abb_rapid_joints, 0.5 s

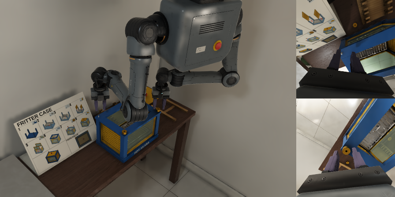R joints -9 17 -60 112 14 -92 77, 193 -11 235, 0 1 -100, 49 87 1, 42. L joints -15 8 -7 111 52 -98 118, 321 299 249, 0 0 -100, -34 -94 0, 32. Torso joints 775. Base. Camera -830 835 1195, 66 -49 -57, -56 -83 7
T_ROB_R: MoveAbsJ [-9.1,17.1,-59.7,112.1,13.7,-92.5,76.6], vmax, fine, tool0;
T_ROB_R: g_MoveTo 41.8;
T_ROB_L: MoveAbsJ [-14.8,8.4,-7.4,110.6,51.7,-97.8,117.9], vmax, fine, tool0;
T_ROB_L: g_MoveTo 32.3;
Set_torso [774.8];
Set_base [0.0,0.0,0.0];

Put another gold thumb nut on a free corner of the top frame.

T_ROB_R: MoveAbsJ [-24.8,13.2,-26.5,121.4,0.4,-93.4,25.5], vmax, fine, tool0;
T_ROB_L: MoveAbsJ [1.6,6.6,-19.4,91.4,48.8,-98.5,128.2], vmax, fine, tool0;
T_ROB_L: g_MoveTo 40.3;
Set_base [0.1,0.0,0.0];
